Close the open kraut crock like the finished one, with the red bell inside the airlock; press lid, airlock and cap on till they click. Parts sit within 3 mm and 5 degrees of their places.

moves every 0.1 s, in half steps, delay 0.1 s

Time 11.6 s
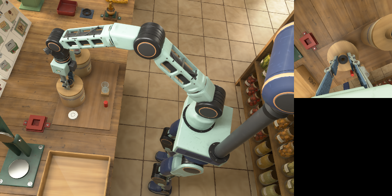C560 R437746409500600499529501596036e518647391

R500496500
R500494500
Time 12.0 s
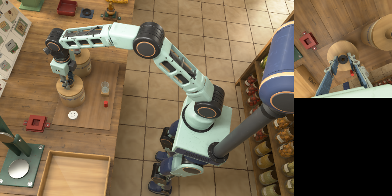C560 R437746409500600499529501596036e518646391

hold
R500494500500500500518
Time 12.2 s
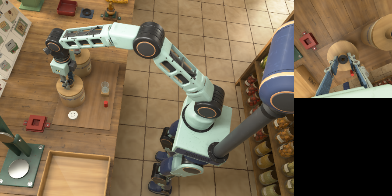C560 R437746409500600500529500596036e518646391

hold
hold
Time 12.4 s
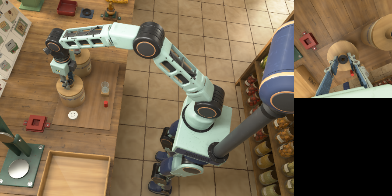C560 R437746409500600499529501596042e518646391

hold
hold
